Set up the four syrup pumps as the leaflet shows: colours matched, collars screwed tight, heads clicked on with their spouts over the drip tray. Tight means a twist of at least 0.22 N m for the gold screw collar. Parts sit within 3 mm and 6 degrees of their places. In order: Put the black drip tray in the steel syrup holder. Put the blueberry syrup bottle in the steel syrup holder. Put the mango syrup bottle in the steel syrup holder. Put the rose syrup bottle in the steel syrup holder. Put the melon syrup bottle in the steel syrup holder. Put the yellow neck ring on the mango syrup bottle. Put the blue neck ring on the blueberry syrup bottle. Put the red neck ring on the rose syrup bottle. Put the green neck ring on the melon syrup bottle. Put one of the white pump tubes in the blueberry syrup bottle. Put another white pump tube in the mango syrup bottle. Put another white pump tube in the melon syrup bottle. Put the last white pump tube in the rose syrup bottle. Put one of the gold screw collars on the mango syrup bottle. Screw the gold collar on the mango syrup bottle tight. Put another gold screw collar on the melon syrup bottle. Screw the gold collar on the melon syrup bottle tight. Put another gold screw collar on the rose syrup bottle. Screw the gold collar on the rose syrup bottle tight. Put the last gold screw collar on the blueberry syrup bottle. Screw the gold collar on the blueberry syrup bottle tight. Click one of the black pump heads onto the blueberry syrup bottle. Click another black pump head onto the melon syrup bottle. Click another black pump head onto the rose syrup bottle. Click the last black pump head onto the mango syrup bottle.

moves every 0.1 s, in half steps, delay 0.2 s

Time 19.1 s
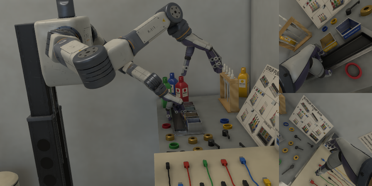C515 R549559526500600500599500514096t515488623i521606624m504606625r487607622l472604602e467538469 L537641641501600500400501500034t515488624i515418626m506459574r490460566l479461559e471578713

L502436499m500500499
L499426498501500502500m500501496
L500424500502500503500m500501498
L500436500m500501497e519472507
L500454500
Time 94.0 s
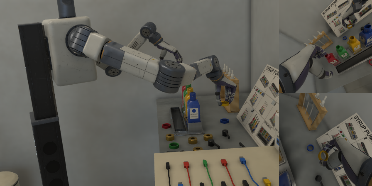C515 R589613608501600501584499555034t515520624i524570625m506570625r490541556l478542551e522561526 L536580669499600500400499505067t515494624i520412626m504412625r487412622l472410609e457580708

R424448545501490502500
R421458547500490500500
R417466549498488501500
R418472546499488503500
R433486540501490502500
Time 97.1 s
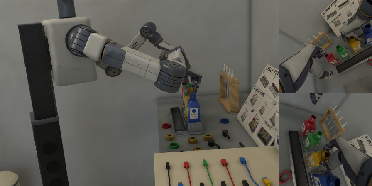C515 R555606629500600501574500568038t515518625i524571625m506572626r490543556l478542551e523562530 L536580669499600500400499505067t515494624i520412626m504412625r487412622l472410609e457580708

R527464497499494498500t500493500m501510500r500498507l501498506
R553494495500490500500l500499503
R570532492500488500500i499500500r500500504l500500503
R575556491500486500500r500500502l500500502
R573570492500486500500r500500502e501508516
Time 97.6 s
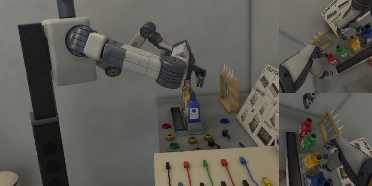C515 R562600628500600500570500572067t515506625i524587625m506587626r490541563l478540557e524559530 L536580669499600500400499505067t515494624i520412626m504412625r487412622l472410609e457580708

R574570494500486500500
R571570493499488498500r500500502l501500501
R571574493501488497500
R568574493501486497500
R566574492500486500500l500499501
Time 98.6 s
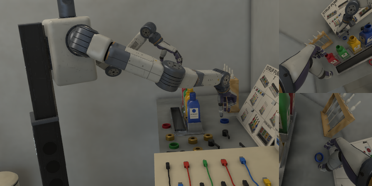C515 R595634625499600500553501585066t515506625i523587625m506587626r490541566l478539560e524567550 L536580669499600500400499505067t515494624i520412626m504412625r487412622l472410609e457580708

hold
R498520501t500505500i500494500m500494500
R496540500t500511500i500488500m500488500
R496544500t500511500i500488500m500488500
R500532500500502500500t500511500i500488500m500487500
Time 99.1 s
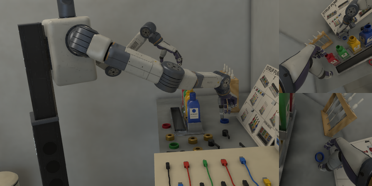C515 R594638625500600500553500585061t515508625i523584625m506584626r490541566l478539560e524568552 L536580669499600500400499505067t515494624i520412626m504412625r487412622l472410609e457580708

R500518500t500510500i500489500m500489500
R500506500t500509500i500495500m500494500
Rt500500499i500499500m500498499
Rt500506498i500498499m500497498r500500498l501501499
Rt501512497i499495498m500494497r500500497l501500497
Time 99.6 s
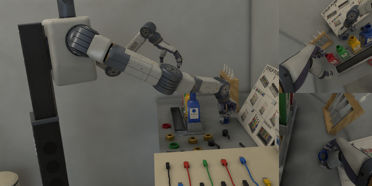C515 R594643625500600500554500584036t515519625i524570626m506571626r490541566l478539560e522571555 L536580669499600500400499505067t515494624i520412626m504412625r487412622l472410609e457580708

Rt501515497i499494498m500493497
Ri499493499m500492498r500500497l501500497
Rt501514497r500500497l501501497
hold
Rr500500497l500500498
R500496500l500500498
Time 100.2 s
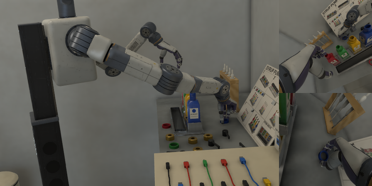C515 R594643625500600500554500584035t516520624i524570625m507570625r490541562l479539556e522571555 L536580669499600500400499505067t515494624i520412626m504412625r487412622l472410609e457580708

R500474500500498500500
R502446499500496500500r500501497l500501498
R500420500500494500500e518464465
R496406498500492500500
R490400495500490500500
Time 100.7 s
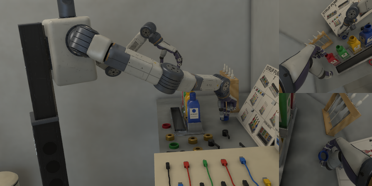C515 R594638625500600500553500585035t516520624i524570626m507570626r490541559l479540553e523569552 L536580669499600500400499505067t515494624i520412626m504412625r487412622l472410609e457580708

R479400489501488502500r500501499l500501499
R464406484501488502500
R451412479498490501500
R437424471498490501500e494470430
R427436466501488502500e488472425
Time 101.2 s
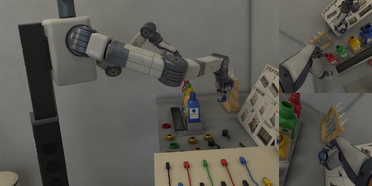C515 R590613623500600500545500589035t516520624i524570626m507570626r490542556l478541551e526559540 L536580669499600500400499505067t515494624i520412626m504412625r487412622l472410609e457580708

R419448461501488502500
R416458460501490502500
R414466460499488503500
R412474461499488503500
R425488467499490503500
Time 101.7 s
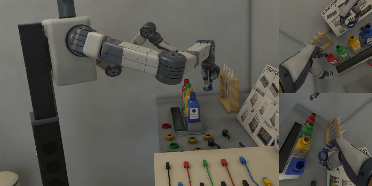C515 R571597614501600500536500593035t516520624i524570626m507570626r490542556l478542551e523553520 L536580669499600500400499505067t515494624i520412626m504412625r487412622l472410609e457580708

R446500474
R471504487
R491504496
hold
R500500500500498500500
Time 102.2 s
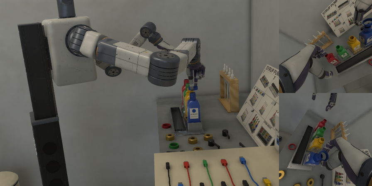C515 R554593606500600500530500595035t516520624i524570626m507570626r490542556l478542551e516551508 L536580669499600500400499505067t515494624i520412626m504412625r487412622l472410609e457580708

R500500500
R500500500500500500500
hold
hold
R501516502503500501500
R501534502506500501500
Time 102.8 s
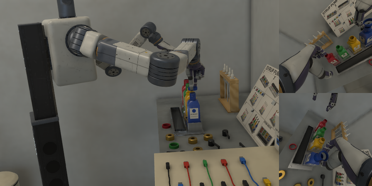C515 R554594606500600500529500596035t516520624i524570626m507570626r490542556l478542551e516551508 L536580669499600500400499505067t515494624i520412626m504412625r487412622l472410609e457580708

R498548501506500501500
R500550500e493512497
R500542500
R500528500
hold
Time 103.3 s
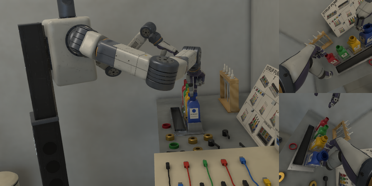C515 R554602607499600503529498596035t516520624i524570626m507570626r490542556l478542551e515554508 L536580669499600500400499505067t515494624i520412626m504412625r487412622l472410609e457580708

hold
R500502500
hold
Rt500510499i499494499m500494499r500501499
Rt500503500i500498500m500498500r500501500
R500500500t500499500i500501500m500501500r500499500
Rt500497500i500503500m500503500r500499500
R500494500t500495500i500505500m500505500
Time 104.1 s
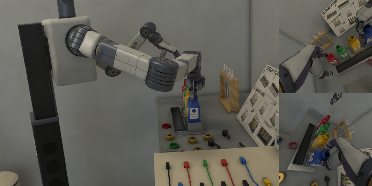C515 R554606607499600503529498596036t516519624i524570626m507570626r490543556l478542551e515555508 L536580669499600500400499505067t515494624i520412626m504412625r487412622l472410609e457580708

R500472500t500492500i500511499m500511499r500499504l500499504
R502450496t500496500i500508499m500508499l500499503
R509434485i500505500r500499508l501498506
R520428468l500500503
R530434450l500500503
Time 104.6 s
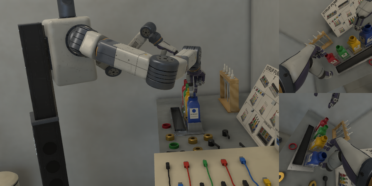C515 R554599606499600503529498596053t515512624i524580625m507581625r490541560l478540554e515553507 L536580669499600500400499505067t515494624i520412626m504412625r487412622l472410609e457580708

R538446436497500499500r500500502l500500502
R542454431
R543458433497500499500l501499502
R535468443
R526476458498500501500
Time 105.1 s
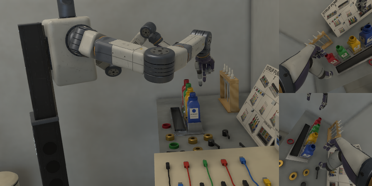C515 R562585594500600502529498596053t515513624i524581626m507581625r490540565l478540558e513546501 L536580669499600500400499505067t515494624i520412626m504412625r487412622l472410609e457580708

R514488477498500501500
hold
hold
hold
B500500497
B500500488
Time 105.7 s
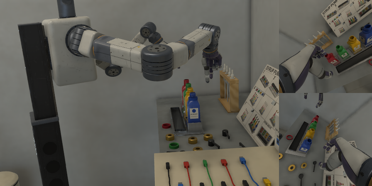C515 R568580584500600501529500596053t515513624i524581626m507581625r490540566l479539559e511544499 L536580669499600500400499505067t515494624i520412626m504412625r487412622l472410609e457580708

B500500474
R501500497 B500500460
B500500449
B500500440
B500500432
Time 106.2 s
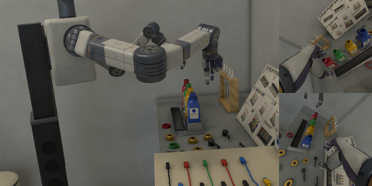C515 R566580573500600500536500593053t515513624i524581626m507581625r490540566l479539559e504544492 L541580660499600500401499512067t515494624i520412626m504412625r487412622l472410609e464580704

B500501427
B500501426
B501500426
B500500429
B499500435
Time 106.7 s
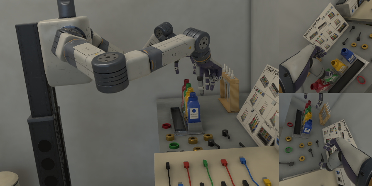C515 R556580539500600501556500583053t515513624i524581626m507581625r490540566l479539559e473544473 L551580629499600500406499534067t515494624i520412626m504412625r487412622l472410609e489580688

B500500444
B501500455
B500501467
B499500480
hold
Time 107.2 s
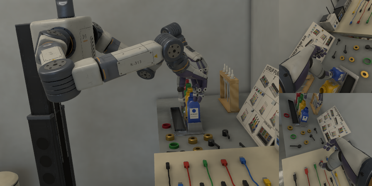C515 R535579504500600501576499565053t515513624i524581626m507581625r490540566l479539559e442544462 L553580593499600501418499557067t515494624i520412626m504412625r487412622l472410609e507580668

hold
hold
hold
hold
hold
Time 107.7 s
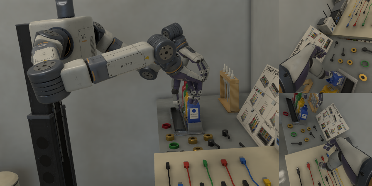C515 R532580500500600501578500563053t515513624i524581626m507581625r490540566l479539559e437544461 L553580588499600500420499560067t515494624i520412626m504412625r487412622l472410609e509580665

Li501500500
Lt500503500i501497500m501498500r500503500
Lt500508501i502490501m501493501r501522494l502511502
Lt500514500i502486500m502487501r502540477l505538495
Lt500514499i502487498m502485500r502542454l507551471
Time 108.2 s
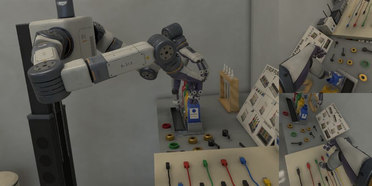C515 R532579500500600500578500563053t515513624i524581626m507581625r490540566l479539559e437544461 L553580588499600500420499560068t515495624i521411626m504412625r487412622l472410609e509580665

Lt500510498m502488499r501526453l505537452
Li501496499l501512459
Lr501501492l499499478
Lr501500498l501499495
Lt500495501i500503501m500502500r500500498l501500497
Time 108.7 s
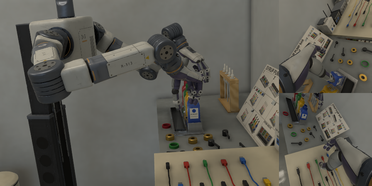C515 R532579500500600500578500563053t515513624i524581626m507581625r490540566l479539559e437544461 L553580588499600500420499560096t515511623i523395624m506395626r489460573l479464573e509580665

L489512512500508500500t500483501i500515501m500512500
L476530529500518500500t500484501
L462546549500526500500t500487500i500511500m500512500
L453556560500532500500t500495500m500505500
L449560562500536500500i500504500m500505500
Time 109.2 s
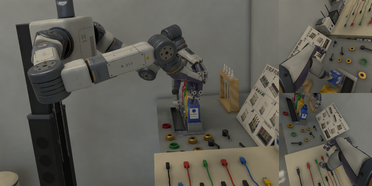C515 R532580500500600501578500563053t515513624i524581626m507581625r490540566l479539559e437544461 L551583591499600501424499565078t515499624i524407626m507403625r490460567l479461560e506582669

L448562563500536500500i500503500m500505500
L449562562498536501500
L449564562498536501500
L452562558500536500500
L456564554500536500500
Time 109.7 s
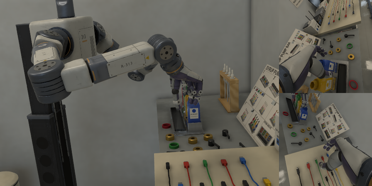C515 R532580500500600501578500563053t515513624i524581626m507581625r490540566l479539559e437544461 L538598607500600500448500585066t515494624i524413625m507412625r490460567l479461560e490586692

L461566548501536502500
L467568542501536502500
L472578534498536501500
L476588529498536501500
L482586521500532500500
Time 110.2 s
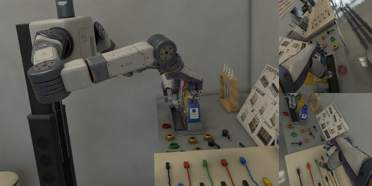C515 R532579500500600501578500563053t515513624i524581626m507581625r490540566l479539559e437544461 L526616620500600501478499598066t515494624i524413626m507412625r490460567l479461560e476582709

L492572510500526500500
L498544501500516500500
hold
L500502500
hold
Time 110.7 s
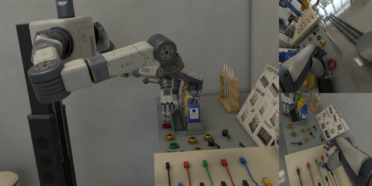C515 R532579500500600500578500563053t515513624i524581626m507581625r490540566l479539559e437544461 L523634625500600500503500600066t515494624i524413626m507412625r490460567l479461560e472584709

Lt500498500i500502500m500502500
L502514499t500488500i500512500m500512500
L504534495
L504542495502502499500t500489500i500511500m500512500
L502538496t500490500i500512500m500512500
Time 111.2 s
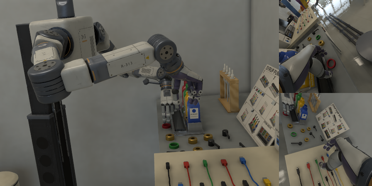C515 R532579500500600500578500563053t515513624i524581626m507581625r490540566l479539559e437544461 L523635625500600500504500600064t515493624i524414626m507414625r490460567l479461560e472584709

L502524499499500498500t500491500i500506500m500505500
Lt500499500i500501500m500505500
Lt501497499i499503499m500501499r500499499
L498502501t502492498i499507498m500504498r500500497l500500498
Lt502486497i499509498m500505498l501500497
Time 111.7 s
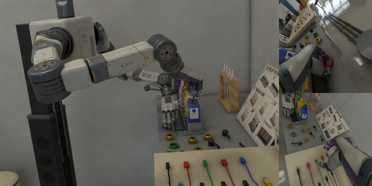C515 R532579500500600500578500563053t515513624i524581626m507581625r490540566l479539559e437544461 L524643624501600500504500600036t514480625i524428626m507430626r490460567l479461560e472587706

Lt502486497r500500497
Lt501485497i499509498m500505499r500500497l501499497
Lr500500497
Lr500500497l500500498
Lr500500497l500500498
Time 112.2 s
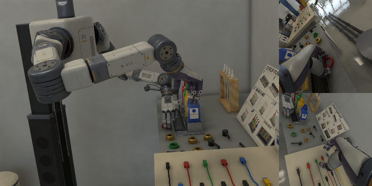C515 R532580500500600501578500563053t515513624i524581626m507581625r490540566l479539559e437544461 L523643624501600500504500600034t515479624i524429625m507432625r490460563l479461557e472587706

hold
Lt502486497r500499497l500499498
hold
L501502502
Lr500499499l500499498
hold
L500502500
Lr500499499
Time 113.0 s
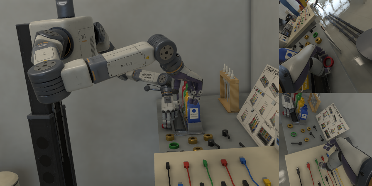C515 R532579500500600501578500563053t515513624i524581626m507581625r490540566l479539559e437544461 L523643624500600500504500600033t515479624i524429625m507432625r490460558l478459552e472587706

L500494500
L500466500500496500500e499496506
L500434500500492500500r499499499
L500408500500488500500
L501392502500486500500
L504388507501484502500
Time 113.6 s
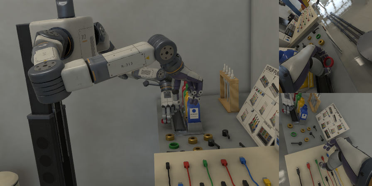C515 R532580500500600501578500563053t515513624i524581626m507581625r490540566l479539559e437544461 L523634624500600500500500600033t515479624i524429625m507432625r490458556l478459551e471585708

L512390516501482502500
L522398531500480500500
L532408548500480500500
L544426567500480500500
L552444580500480500500
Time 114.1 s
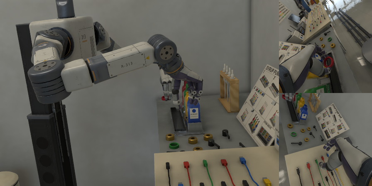C515 R532580500500600501578500563053t515513624i524581626m507581625r490540566l479539559e437544461 L527606629501600500484500599033t515479624i524429625m507432625r490458556l478459551e475575715

L557464587501482502500
L560476592500484500500
L563482593500484500500e488470519
L564484595500482500500e491480512
L560488592500480500500
